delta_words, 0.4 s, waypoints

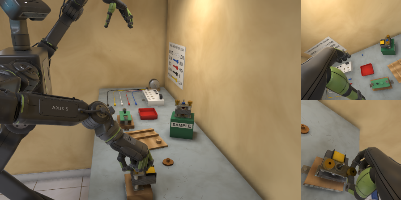R -32 435 603, 5 100 0, 100 -5 -5, 5, tips 15 32 106, 19 60 107, 7 45 63, -10 43 56, -22 42 51. L -145 14 1122, 0 100 0, -91 0 -43, 96, tips 15 12 123, 21 -106 124, 4 -106 125, -13 -107 122, -28 -104 102. Base. Camera 530, 1 32 95, 100 -2 0

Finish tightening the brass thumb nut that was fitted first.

R down 1 away 1 cw 12 close 5t507518490i504482490m500499501r500500500l501500500 L right 1 tipaway 0 B500500500
